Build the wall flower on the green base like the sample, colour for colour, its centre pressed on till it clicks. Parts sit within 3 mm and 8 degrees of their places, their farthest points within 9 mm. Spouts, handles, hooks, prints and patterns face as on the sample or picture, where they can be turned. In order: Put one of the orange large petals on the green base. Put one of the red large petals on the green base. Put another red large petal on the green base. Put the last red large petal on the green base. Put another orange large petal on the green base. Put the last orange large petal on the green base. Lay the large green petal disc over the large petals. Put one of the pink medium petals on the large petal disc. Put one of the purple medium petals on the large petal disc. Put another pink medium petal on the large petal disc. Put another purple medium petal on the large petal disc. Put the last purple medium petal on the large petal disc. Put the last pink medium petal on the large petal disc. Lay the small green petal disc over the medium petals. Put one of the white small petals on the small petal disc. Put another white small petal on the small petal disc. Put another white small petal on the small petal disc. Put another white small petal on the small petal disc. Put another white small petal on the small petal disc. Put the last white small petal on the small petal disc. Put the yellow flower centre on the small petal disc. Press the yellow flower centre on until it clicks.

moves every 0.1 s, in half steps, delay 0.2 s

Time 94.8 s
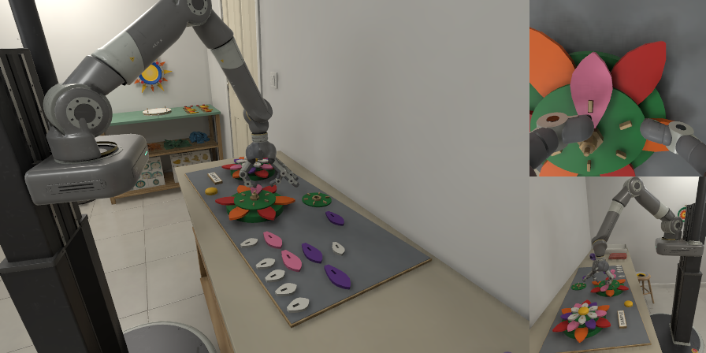C524 R500622507504600493600496504046t500464658i530625657m500533660r470622659e454474471

R607506437510478501500r500503497
R607516437510478501500
R607524437510480501500r500503497
R605528439508480501500
R599530441508480501500
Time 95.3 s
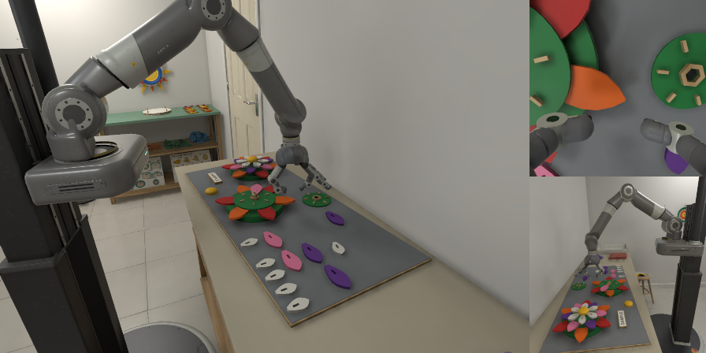C524 R531624489503600503597496526046t500464658i530625657m500533660r470621660e472483450

R588528448508482501500
R573526456506486499500r500503497
R553522467506490499500
R536518479504494500500
R521512490502496498500r500503497
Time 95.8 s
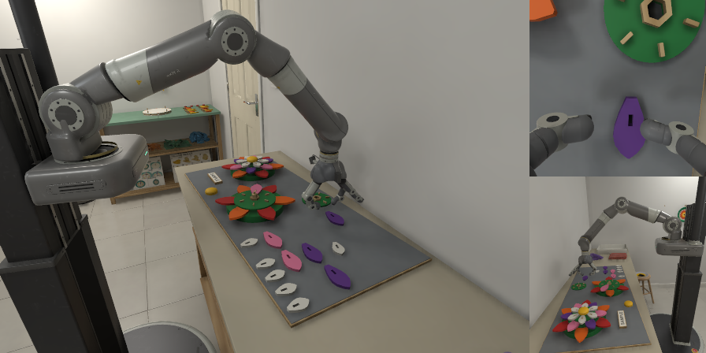C524 R552631476500600508592496539046t500464658i530625657m500533660r470621661e484501437

R508506497
Rr500503497
R500500500500500500500r500503497
R500500500r500503497
Rr500503497
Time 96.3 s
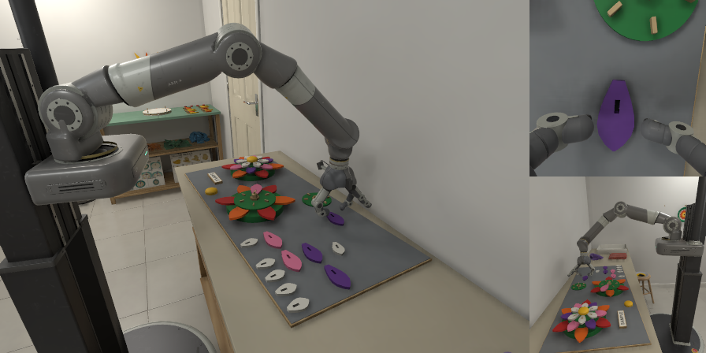C524 R556633474500599510591495542046t500464658i530625657m500533660r470618663e485504436

R500504500r500503497
R500512500500502500500
R500518500500504500500r500505496
R502518500r500506495
R502514500500502500500r500505496
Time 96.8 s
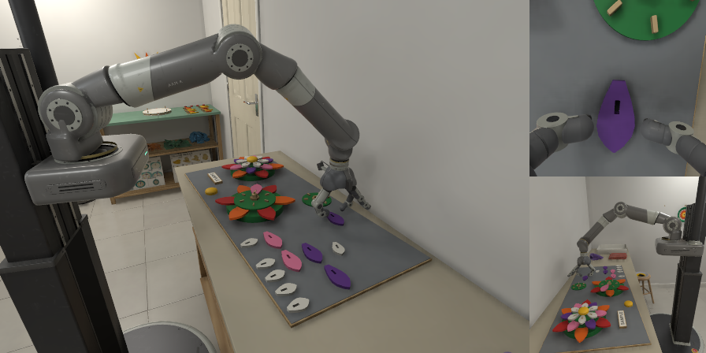C524 R556636474500600510591496541046t500464658i530625657m500533660r470616664e485505436

R500512500r500505496
R498508500t500504500m500495500r500506495
R498504500
R500502500t500503500m500495500
Rt500506500m500496500
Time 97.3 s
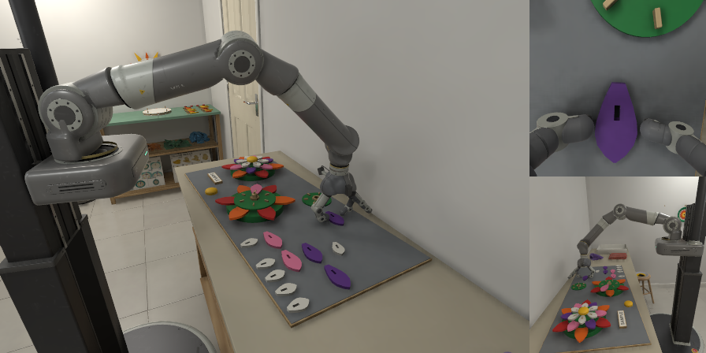C524 R556638474500600510592496540040t500466658i530625657m500530660r470623658e486507436

R500498500m500497500
Rt500500499m500499500
Rt500500499i500496503m500497498r500498502
Ri500493506m500496498r500497503
Rt500501499r500496504
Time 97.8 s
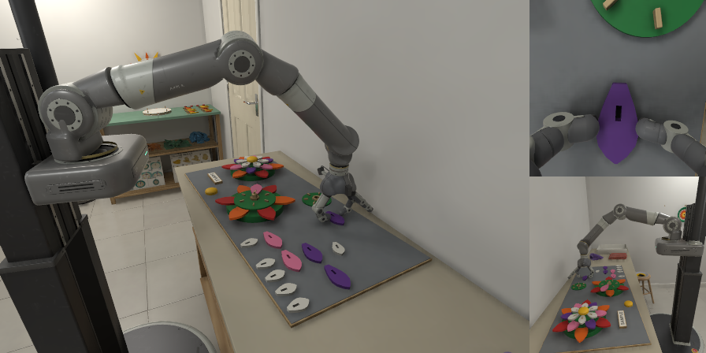C524 R557638474500600510592496540036t500469658i530625657m500528661r470625657e486507436

R498494500i500495504
R498484500500502500500i500496503r500497502
R492470503500508500500
R481454508500518500500
R467442513500528500500e474430504
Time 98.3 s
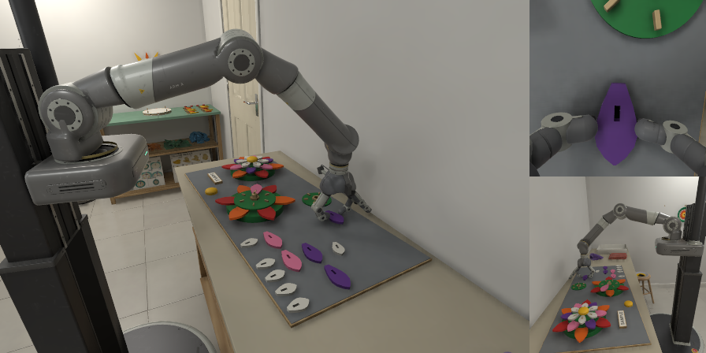C524 R556636474501600510592496538036t500468658i530617663m500527660r470617664e485504436

R453436516500540500500i500498501e467420509
R442436521500552502500
R430440526500560502500
R424452530500564502500
R422466531500566500500
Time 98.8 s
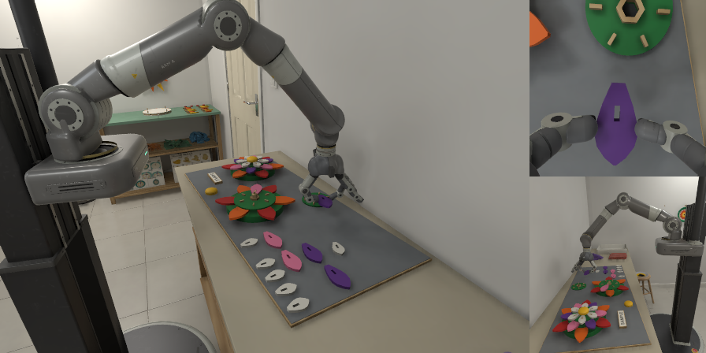C524 R544620479504599510600495502036t500468658i530614665m500527660r470614666e474482441

R424482530500568500500
R424492530500568502500
R424498530500568502500
R424500530500568500500
R422502531500566500500
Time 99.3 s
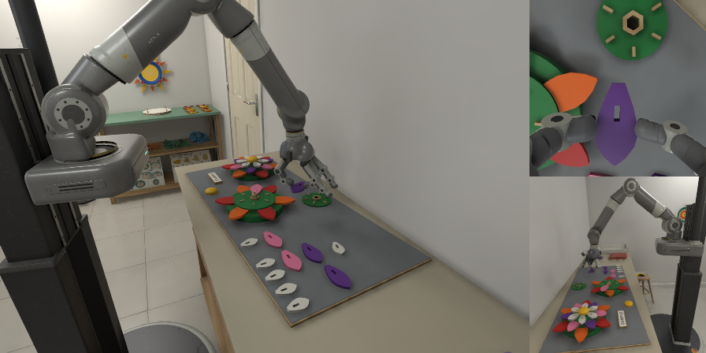C524 R523613487509599506581496441036t500468658i530614665m500527660r470614666e458468457

R424500530500566500500
R424500528500568500500
R424500530500568500500
R424500530500566500500
R424500530500566500500
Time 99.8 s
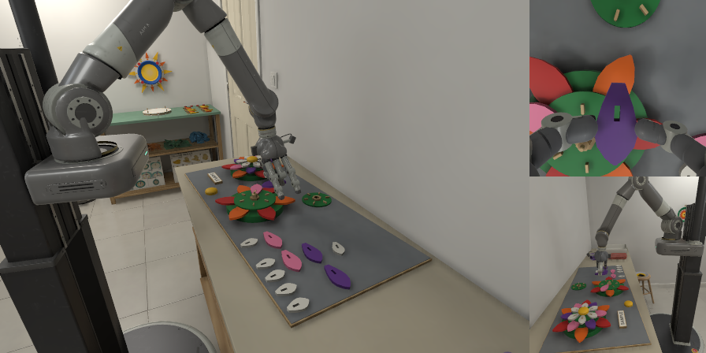C524 R500614496511599499521496402036t500468658i530614665m500527660r470613666e439464474

R426506528498566500500
R430514528498562500500
R438524525500554498500
R450530520500544498500
R465534513498532500500
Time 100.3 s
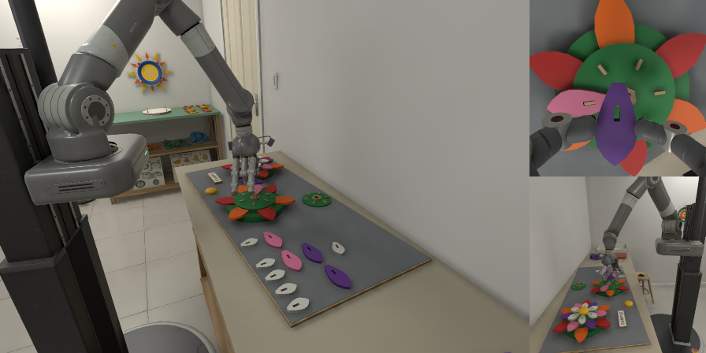C524 R480616504510599493462497408036t500468658i530614665m500527660r470613666e421466489

R479534508500520502500
R488530505500510500500
R496522500
R498512500
hold
